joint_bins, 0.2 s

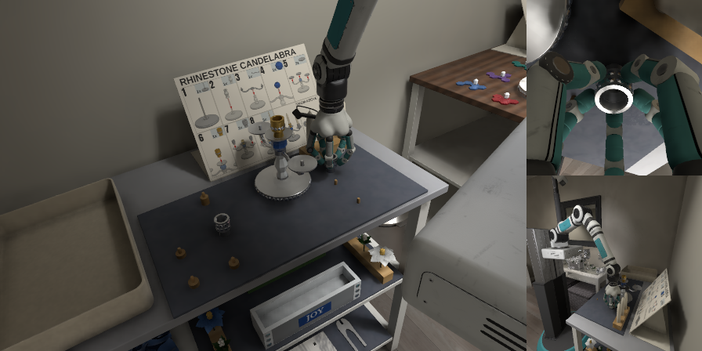R joints 23 61 87 0 32 105, 588 -228 888, 0 0 -100, -63 -78 0, 34, tips 0 -26 147, 23 -8 147, 15 20 147, -14 20 147, -23 -8 147. Torso joints 859. Base. Camera 85 414 1437, 63 -50 -59, -68 -73 -10

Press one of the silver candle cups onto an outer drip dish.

128 128 128 128 128 128 21 128 138 124 119 131 122 120 117 122 137 116 122 141 132 122 128 128 128 128
